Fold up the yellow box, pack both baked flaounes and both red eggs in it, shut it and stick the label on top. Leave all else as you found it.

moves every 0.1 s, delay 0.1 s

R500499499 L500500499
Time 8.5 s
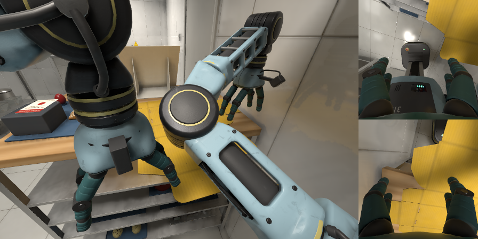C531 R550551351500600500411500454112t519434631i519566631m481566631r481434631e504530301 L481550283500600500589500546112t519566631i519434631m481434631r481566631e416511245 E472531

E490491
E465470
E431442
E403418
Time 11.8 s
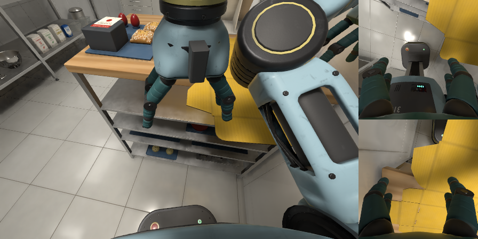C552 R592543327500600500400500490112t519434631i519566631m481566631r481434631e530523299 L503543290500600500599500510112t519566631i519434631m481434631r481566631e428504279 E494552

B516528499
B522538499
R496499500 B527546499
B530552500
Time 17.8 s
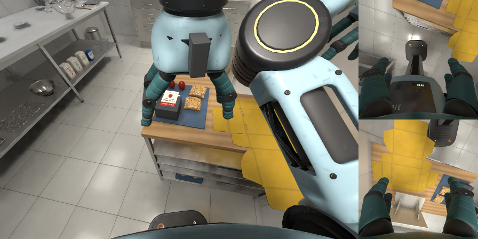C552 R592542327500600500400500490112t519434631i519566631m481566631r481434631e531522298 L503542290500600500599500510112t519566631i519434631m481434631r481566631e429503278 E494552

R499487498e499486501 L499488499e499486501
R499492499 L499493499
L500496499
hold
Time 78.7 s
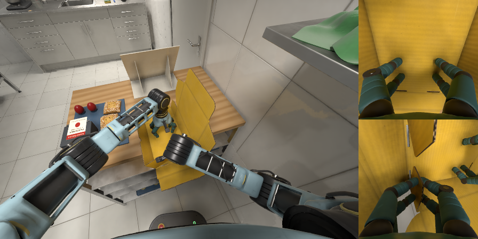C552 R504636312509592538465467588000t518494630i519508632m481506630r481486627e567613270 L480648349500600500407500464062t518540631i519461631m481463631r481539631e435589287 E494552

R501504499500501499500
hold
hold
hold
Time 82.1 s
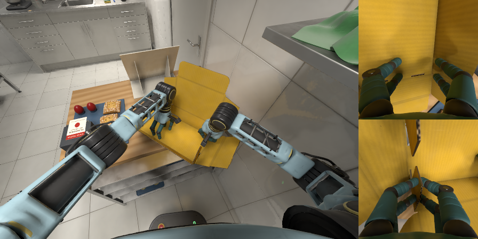C552 R535636337495596528415481549000t518495630i519507631m481503629r481490626e596597275 L480645345487597478450475418064t518540631i519460631m481458631r481541631e451581291 E494552

R521501531499478495500 L517501487500479500500
R518501530499478495500 L517501487500479500500
R515501530499478495500m501478485r500516492 L517500486499478500500m500501500
R512501529499479495500 L517500486499478500500
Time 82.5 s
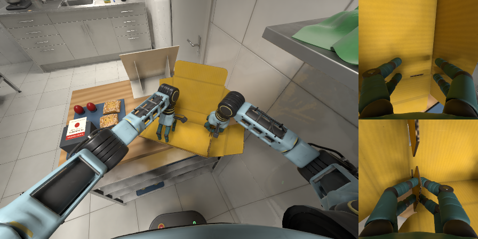C552 R541636348494597525404487525000t518494630i519507631m481502629r481489626e597592279 L486645341493597476472475407064t518540631i519460631m481457631r481541631e451584289 E494552

R509501529500479495500 L517500486499478500500m500502501
R507501528500479495500 L516500486499479500500m500503501
R504501527501478495500i501463470m501478485r500517491 L516500486499479499500
R500501526501478495500 L515500486499479499500
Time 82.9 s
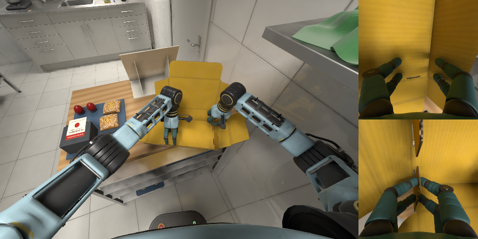C552 R544636356493597522400492504000t518494630i519506631m481502629r481489626e595590283 L491645337498597474493474404064t518540631i519460631m481458631r481540631e451587287 E494552

R496501525501478495500 L515501486500479499500m500502500
R494501523501479495500 L514501486500479500500e497511493
R491500522502479496500 L514500486500479500500
R491500519502481496500i501463471m501479486r500517490 L512500488499481500500
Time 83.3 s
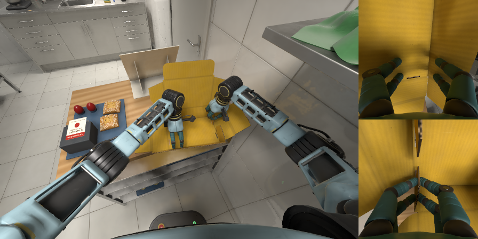C552 R543636365493598520403498476000t518494631i519506631m481502629r481489626e589587290 L498645332505597475521475406064t518540631i519460631m481460631r481540631e450592284 E494552

R493500513502487497500 L508500492499487499500
L503500495m500499499
hold
hold
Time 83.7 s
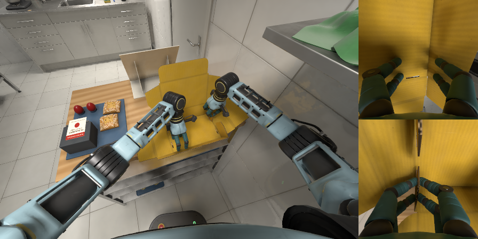C552 R541636369493598520406500465000t518494631i519506631m481502629r481489626e586586293 L500645330509597475531474409064t518540631i519460631m481460631r481540631e449594282 E494552

Lr500501501
hold
hold
hold
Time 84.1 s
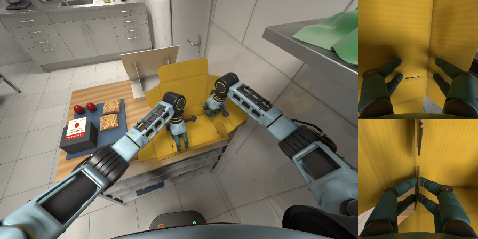C552 R541636369493598520406500465000t518494631i519506631m481502629r481489626e586586293 L500645330509596475531474409064t518540631i519460631m481459631r481540631e449594282 E494552

Ri501464471m501479487r500518489 L498500498
hold
hold
L498499499
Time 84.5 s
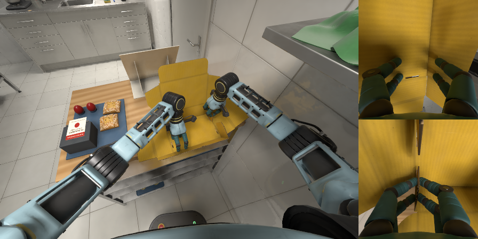C552 R541636369493598520406500465000t518494631i519506631m481502629r481489626e586586293 L499645330509596475531474409064t518540631i519460631m481459631r481540632e449594282 E494552

Lm500500501r500502499
hold
L499500499r500501499
Lr500499500e496496504
Le489490509
L500500499e484484514
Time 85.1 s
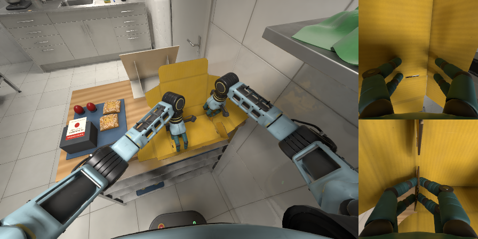C552 R541636369493598520406500465000t518494631i519506631m481502629r481489626e586586293 L499645330509597475531474409064t518540631i519460631m481459631r481541631e447593283 E494552

L499500499e482480516
Ri501464471m501480487r500519488 Le483478516
Le486479514
Lm500500499
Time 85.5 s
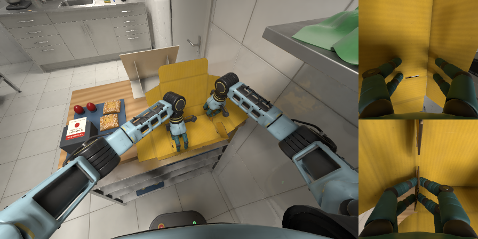C552 R541636369493598520406500465000t518494631i519506631m481502629r481489626e586586293 L500645330508597476531474408064t518540631i519460631m481460631r481540631e442587288 E494552

hold
hold
Lm500499500
hold
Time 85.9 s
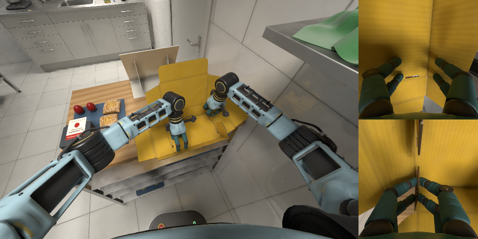C552 R541636369493598520406500465000t518494631i519506631m481502629r481489626e586586293 L499645330509596475531474409064t518540631i519460631m481460631r481540631e441585289 E494552

hold
L491485506t500488500i500512500m500512500r500488500
R499501499 L483472513502500499500t500493500i500510500m500510500r500490500
R499503498504500501500m501480488 L476469513507499496500t500484498i500524496m500525496r500476496
R500504496506500502500 L473475508513499493500t500476493i500537487m500537487r500463487
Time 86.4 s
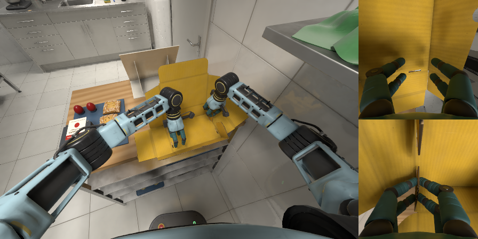C552 R541636369493598520406500465000t518494631i519506631m481502629r481489626e586586293 L496639333510597477531475408048t518532631i519468631m481468631r481532631e439584290 E494552

R501506495508500503500 L472482503518499491500t500497500i500503500m500503500r500496500e445505487
R501507494509500503500 L471484501520499490500t500506502i500489503m500489503r500511503
R501508494509500503500 L472485500520499490500
R501508495509500503500 L472485500520500490500
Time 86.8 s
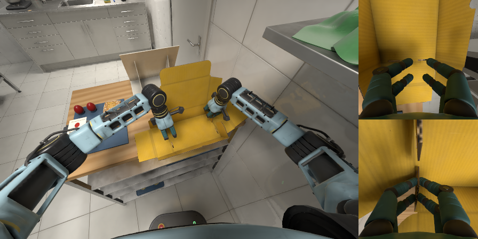C552 R542637367490595530407501464000t518494631i519506631m481502629r481489626e592588288 L486632335522598501531494405035t518527631i519476630m481476630r481524630e417585285 E494552

R501508495508500503500 L472486501520500489500i500496501
R501508495508500503500 L471486502519500490500
R501507496506500502500 L465491504514499492500
Ri501464472m501481489 L458496507508500495500
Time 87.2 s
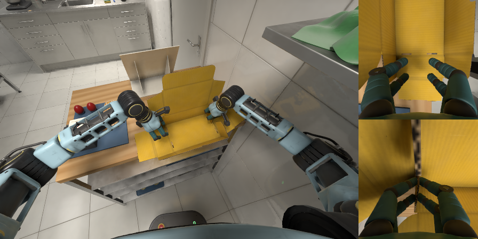C552 R542639367487591539406501465000t518494631i519506631m481502629r481489626e595589285 L478628337532593520531510405040t518528631i519472631m481472631r481528631e405586277 E494552

L452501510504500498500
L450503513
Ri501464472m501481489r500520488 L459506525
L472509535
